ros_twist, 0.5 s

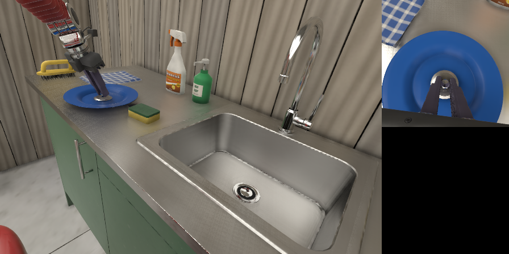R 537 487 945, 40 10 -91, 25 -97 0, 19. Camera 192 -282 1243, 67 57 -47, 69 -72 10

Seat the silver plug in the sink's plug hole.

twist: {linear: {x: 0.008, y: -0.026, z: 0.093}, angular: {x: 0.00, y: 0.00, z: 0.00}}
gripper: {position: 0.000}
